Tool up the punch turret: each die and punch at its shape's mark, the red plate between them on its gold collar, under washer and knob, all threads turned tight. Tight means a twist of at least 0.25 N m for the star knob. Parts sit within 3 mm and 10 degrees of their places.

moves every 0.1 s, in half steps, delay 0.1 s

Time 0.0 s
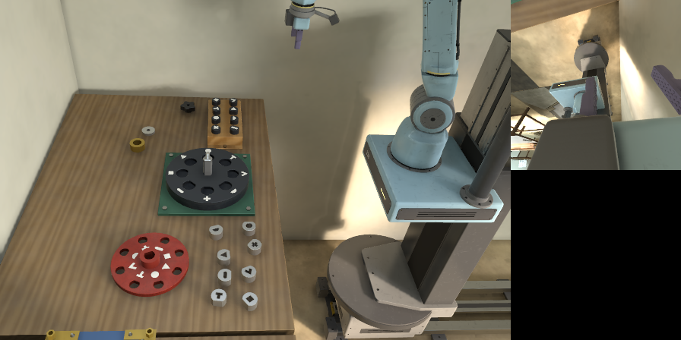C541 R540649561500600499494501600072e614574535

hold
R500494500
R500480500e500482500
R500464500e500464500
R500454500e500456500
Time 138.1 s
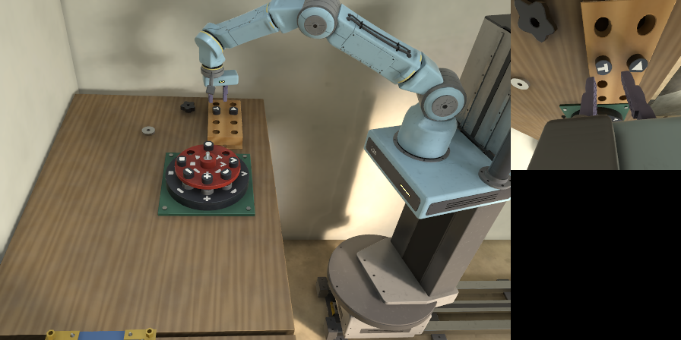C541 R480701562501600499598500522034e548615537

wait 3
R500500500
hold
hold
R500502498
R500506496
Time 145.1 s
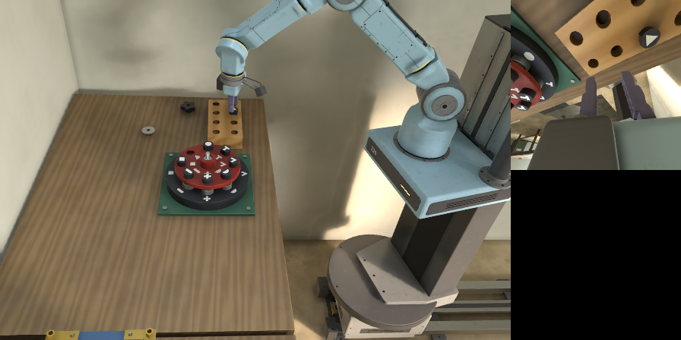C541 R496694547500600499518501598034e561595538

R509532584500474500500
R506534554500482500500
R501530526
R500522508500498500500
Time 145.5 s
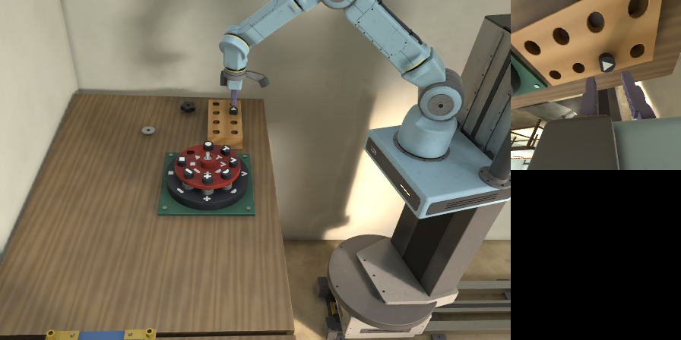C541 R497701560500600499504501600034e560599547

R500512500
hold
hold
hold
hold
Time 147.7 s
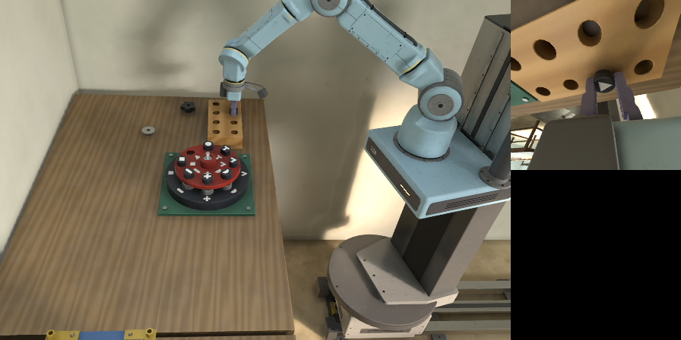C541 R497709560500600499504501600024e557603548

R494426486500494500500
R485418460500484500500
R474428433500474500500
R463456409500466500500
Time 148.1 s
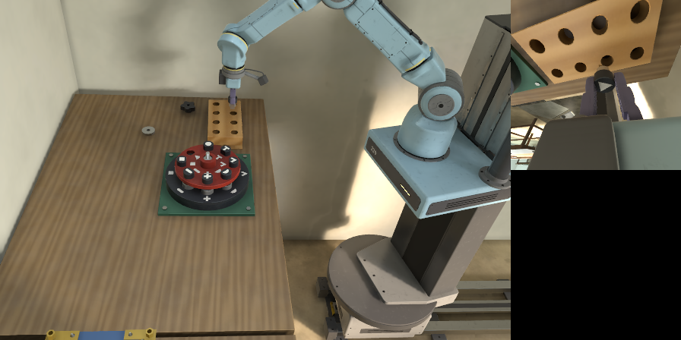C541 R494693555500600499495501600024e561596543

R456480393500458500500
R454496385500454500500
R452500384500454500500
R454502383500456500500
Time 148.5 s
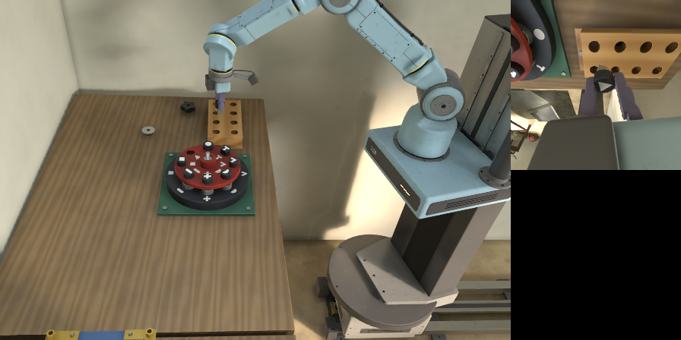C541 R485689531501600499464501593024e556601532

R454500383500456500500
R456500387500456502500
R459500397500460502500
R467504421500470500500
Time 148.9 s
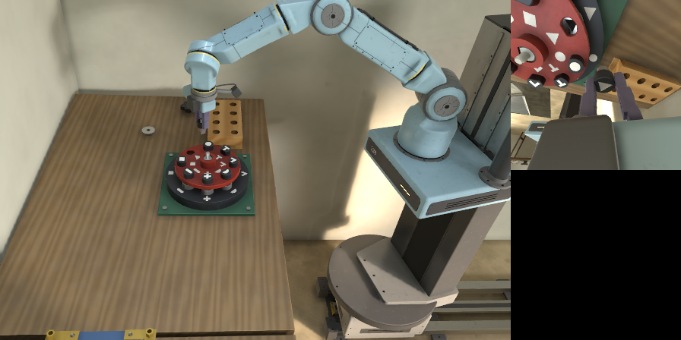C541 R475689506500600500435501576024e550611519

R478508449498480500500
R489512476498490500500
R498514492500496500500
R500512498
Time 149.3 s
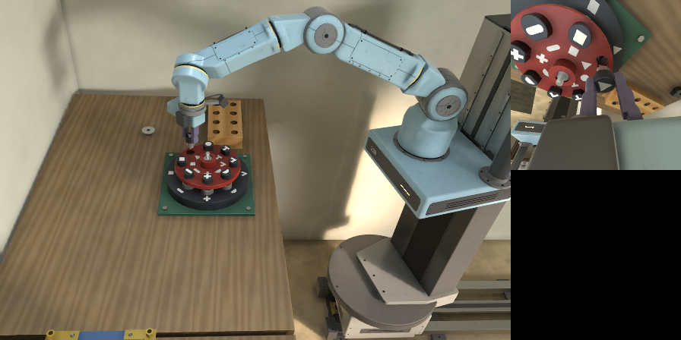C541 R471691496501600499426501567024e547617515

hold
R500502502
hold
hold
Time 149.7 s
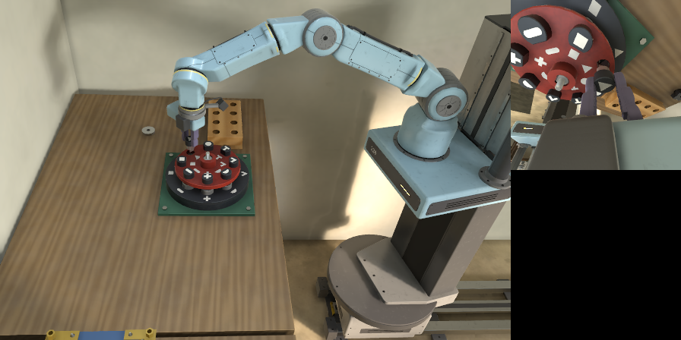C541 R472693497501600499426501567024e547617515

hold
R500502500
R500506502
R502514502
R502522502
R500528500
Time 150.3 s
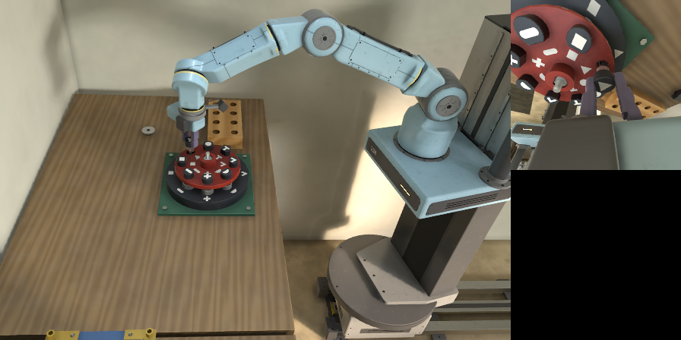C541 R472695497501600499426501567024e546618516

R500528500
R502522500
R500514500
R500506500
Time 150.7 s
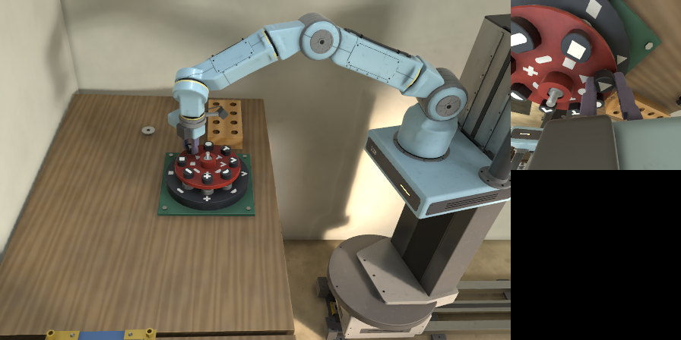C541 R472700497500600499426501567025e545620516

hold
hold
R500502500500502500510
R500502500500502500506
R500500500500500500500
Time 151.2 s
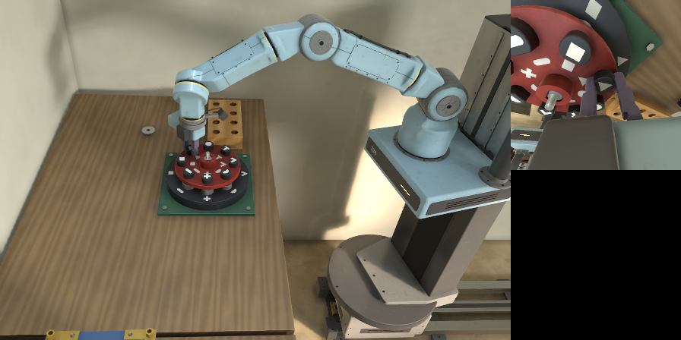C541 R472701497501600499426501567030e545620515

hold
R500494500
R502482500
R502468506502494500500
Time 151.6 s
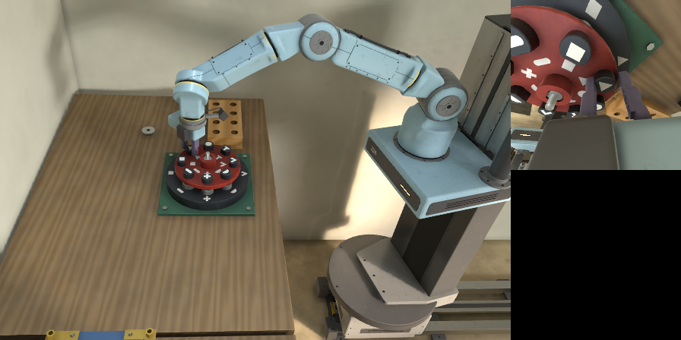C541 R472700497501600499426501567031e546619516

R501458518506482496500
R495462542512460492518
R492480566518438489500
R483494587524420489500
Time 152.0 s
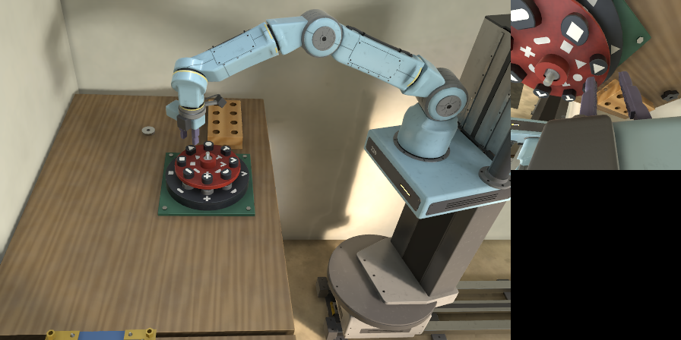C541 R471692503504600506413500549037e546619517

R469500595530410493500
R451500600532404497500
R431502600532404503500
R413506599532404509500
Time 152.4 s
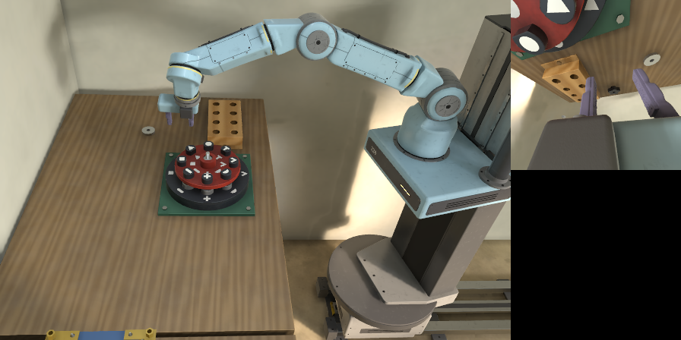C541 R463692524495596528401500484049e544624521

R401518589528408513500
R399534579523416515500
R406552565517430517500
R424562549511446516500
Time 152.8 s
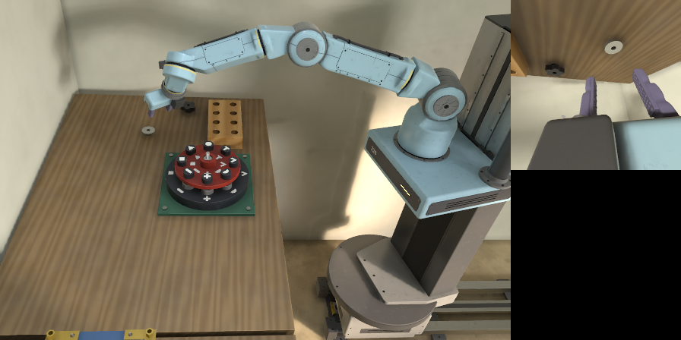C541 R443697543465587534431500427049e540637531

R455562526506468510500
R480552509502486506500
R494532498
R498516500
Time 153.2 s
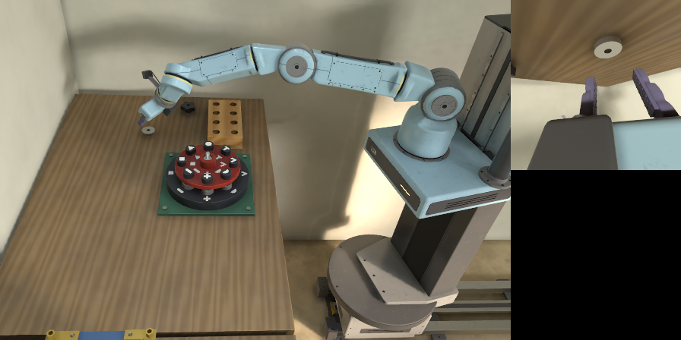C541 R435709549453583529448500415049e538649534

hold
hold
hold
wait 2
R500504500
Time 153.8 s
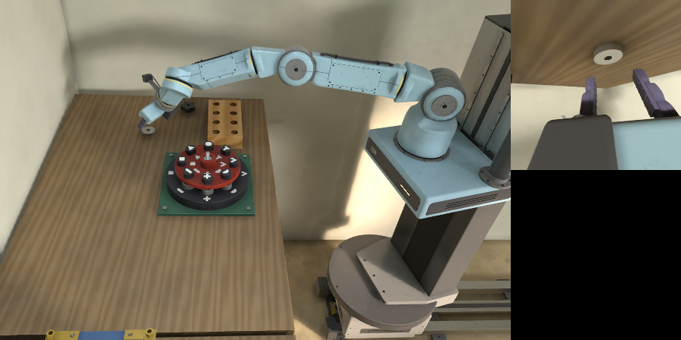C541 R434710549453583529448500415049e538650534

R500508500
R500516502
R500524502
R500530500
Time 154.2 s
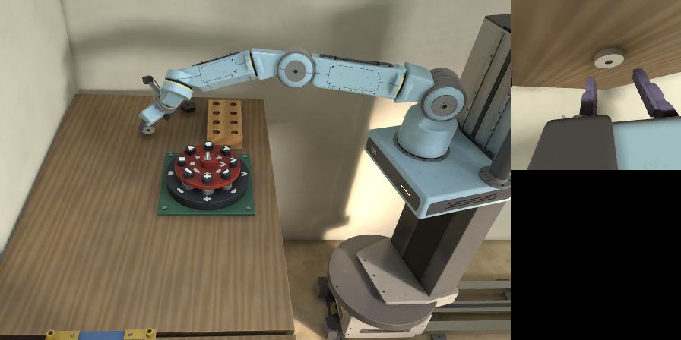C541 R434713549453583529447500415049e538652534

R500528498
R498518498
R498510498500500500460
R500504498500500500460
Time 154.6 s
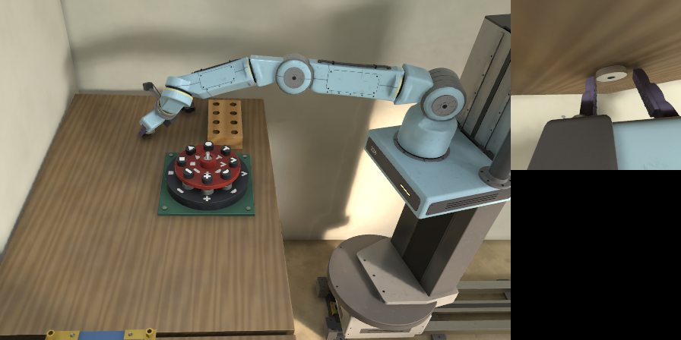C541 R434718549453583529447500415045e538656533

R500500500500500500460
R500498500500500500490
R500500500500500500490
R500498500500500500490
